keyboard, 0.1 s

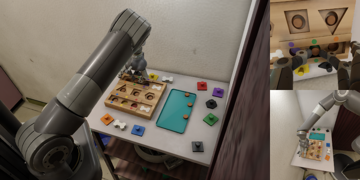R -94 859 895, -9 99 5, -83 -10 55, 18, tips 0 -20 176, 30 100 175, 0 21 178, -30 107 171. Base. Camera 914, -9 72 68, 99 12 0

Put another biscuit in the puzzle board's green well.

> f1 x15 thumb 0 -2 0 middle 0 2 0
